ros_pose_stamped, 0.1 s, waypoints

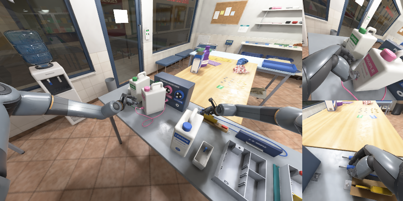R 712 -383 896, 31 48 -82, 66 -73 -18, 3, tips 17 32 123, 25 59 125, 6 44 71, -13 40 62. L 683 137 1016, 45 -73 -51, -83 -56 8, 34, tips 18 -21 124, 26 -72 124, 6 -72 124, -13 -40 66. Base. Camera 135 4 1476, 77 3 -63, 4 -100 0
right_pose: {position: {x: 0.7117, y: -0.3829, z: 0.8955}, orientation: {x: -0.899, y: -0.316, z: -0.238, w: 0.185}}
right_gripper: {position: 0.0027}
right_thumb: {thumb_x: 0.0165, thumb_y: 0.0320, thumb_z: 0.1234}
right_index: {index_x: 0.0246, index_y: 0.0587, index_z: 0.1246}
right_middle: {middle_x: 0.0056, middle_y: 0.0438, middle_z: 0.0706}
right_ring: {ring_x: -0.0132, ring_y: 0.0402, ring_z: 0.0623}
left_pose: {position: {x: 0.6834, y: 0.1365, z: 1.0164}, orientation: {x: 0.776, y: -0.392, z: 0.420, w: 0.262}}
left_gripper: {position: 0.0341}
left_thumb: {thumb_x: 0.0185, thumb_y: -0.0211, thumb_z: 0.1235}
left_index: {index_x: 0.0258, index_y: -0.0720, index_z: 0.1243}
left_middle: {middle_x: 0.0056, middle_y: -0.0715, middle_z: 0.1242}
left_ring: {ring_x: -0.0131, ring_y: -0.0398, ring_z: 0.0662}
base: {forward: 0.0000, left: 0.0000, turn_left: 0.000}

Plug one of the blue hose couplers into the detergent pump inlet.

right_pose: {position: {x: 0.7117, y: -0.3828, z: 0.9091}, orientation: {x: -0.899, y: -0.317, z: -0.238, w: 0.185}}
right_gripper: {position: 0.0000}
right_thumb: {thumb_x: 0.0179, thumb_y: 0.0373, thumb_z: 0.1222}
right_index: {index_x: 0.0245, index_y: 0.0542, index_z: 0.1231}
right_middle: {middle_x: 0.0056, middle_y: 0.0437, middle_z: 0.0676}
right_ring: {ring_x: -0.0132, ring_y: 0.0402, ring_z: 0.0599}
left_pose: {position: {x: 0.6842, y: 0.1368, z: 1.0164}, orientation: {x: 0.777, y: -0.391, z: 0.419, w: 0.261}}
left_gripper: {position: 0.0350}
left_thumb: {thumb_x: 0.0183, thumb_y: -0.0207, thumb_z: 0.1235}
left_index: {index_x: 0.0259, index_y: -0.0726, index_z: 0.1240}
left_middle: {middle_x: 0.0056, middle_y: -0.0719, middle_z: 0.1243}
left_ring: {ring_x: -0.0131, ring_y: -0.0407, ring_z: 0.0675}
base: {forward: 0.0000, left: 0.0000, turn_left: 0.001}
